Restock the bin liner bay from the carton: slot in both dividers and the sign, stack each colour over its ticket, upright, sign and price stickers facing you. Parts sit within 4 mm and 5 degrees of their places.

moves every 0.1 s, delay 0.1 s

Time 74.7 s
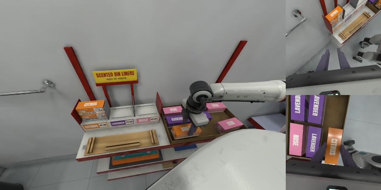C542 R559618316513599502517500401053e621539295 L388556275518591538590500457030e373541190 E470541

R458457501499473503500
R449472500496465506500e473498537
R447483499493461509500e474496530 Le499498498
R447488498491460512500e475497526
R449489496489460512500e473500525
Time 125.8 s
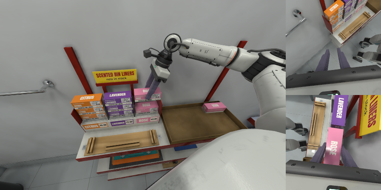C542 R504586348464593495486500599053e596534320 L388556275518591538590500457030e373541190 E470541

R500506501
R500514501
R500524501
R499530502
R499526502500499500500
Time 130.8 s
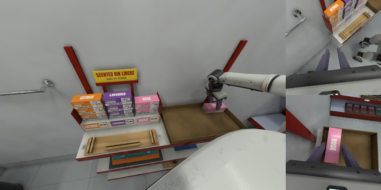C542 R629630367543590504510500401064e620540297 L388555275518591538590500457030e373541190 E470541

R506513501
R503505500
R501502500
hold
R500500500500499500484
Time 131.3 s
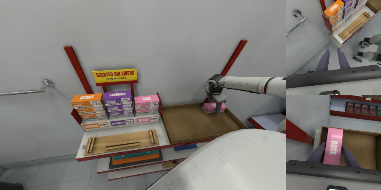C542 R632635367543590505510500401064e619541299 L388555275518591538590500457030e373541190 E470541

hold
hold
hold
hold
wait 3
R502491500500501500500
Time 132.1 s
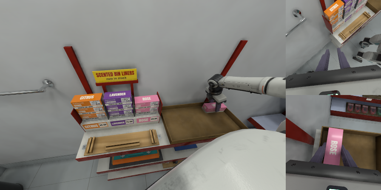C542 R632635367543590505511500401053e619541298 L388555275518591538590500457030e373541190 E470541

R503479499
R500461499500500500500
R494447499500497500500
R480445498500486500500
R466452497499474499500
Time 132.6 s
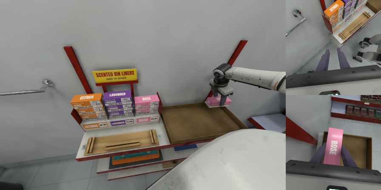C542 R630616367543590507515500401053e622539293 L388555275518591538590500457030e373541190 E470541

R457465496499465499500
R452477496500460500500e510498478
R449484496500458501500e509501478
R448486495499457501500e506501482
R448487494499457500500
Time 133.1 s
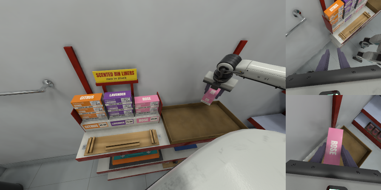C542 R606601365529590533575500434053e628537281 L388555275518591538590500457030e373541190 E470541

R448486493500457500500
R448485493500457501500
R448485492499457501500
R447486491499457500500e500504502
R447486490500457500500e498505506
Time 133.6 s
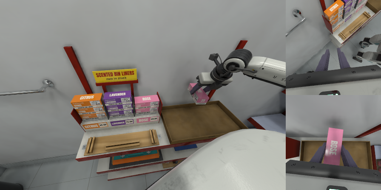C542 R578593360497590543600500509053e630536275 L388555275518591538590500457030e373541190 E470541

R448486490500458501500e496503513
R448486489499458501500e494503519
R449488489500457500500
R449491489500457500500
R449493489500457500500
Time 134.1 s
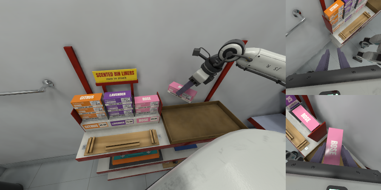C542 R550586354466590527563500578053e627538283 L388555275518591538590500457030e373541190 E470541

R449496489500458500500
R445499489500460500500
R441501490500464500500
R441502493501474501500
R447502496501485501500e464499533
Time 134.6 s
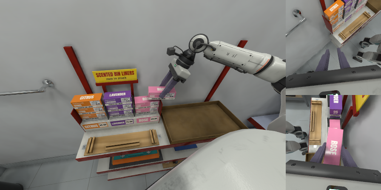C542 R520585348457590497495501600053e612538307 L388555275518591538590500457030e373541190 E470541

R460502498e473498522
R474501500e481498514
R488500500
R497500500
hold
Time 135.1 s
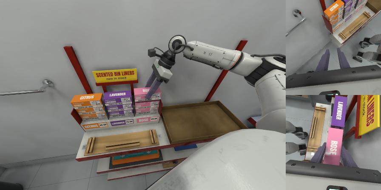C542 R504585347457590494486500599053e599537318 L388555275518591538590500457030e373541190 E470541

hold
R500504502499499500500
R499508504
R499510504
R499509503500500500523
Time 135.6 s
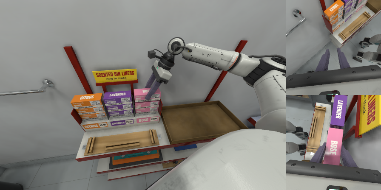C542 R504588348457590493485501599053e599538319 L388555275518591538590500457030e373541190 E470541

R500505501
hold
hold
hold
hold
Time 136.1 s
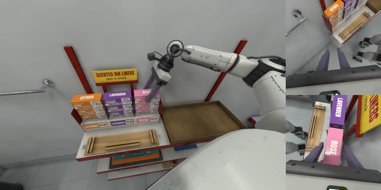C542 R504590349457590493485501599076e599539319 L388555275518591538590500457030e373541190 E470541

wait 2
R500490500
R500480499
R502468497
R508462494500501500500
R523469488500505500500
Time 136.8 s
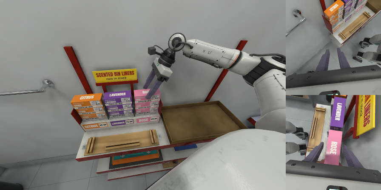C542 R504582348456590493486501599076e599537319 L388555275518591538590500457030e373541190 E470541

R537481481500510499500
R545489477500514499500
R547493475500515499500
R548494475500515499500
R548495476499515499500
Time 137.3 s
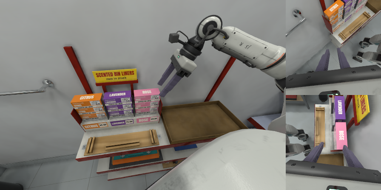C542 R523571339457590502505500600076e615536304 L388555275518591538590500457030e373541190 E470541

R547495476499514499500
R545495476499512499500e522512452
R536496481499508499500e514513462
R523497488
R511499494
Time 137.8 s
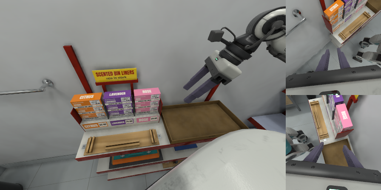C542 R547568326459591512529500596076e629540279 L388555275518591538590500457030e373541191 E470541

R504500498500500500500
hold
hold
hold
hold
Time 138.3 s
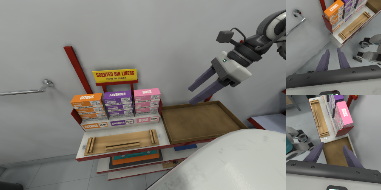C542 R550568325459590513529500596076e630542275 L388555275518591538590500457030e373541190 E470541

hold
hold
hold
hold
hold
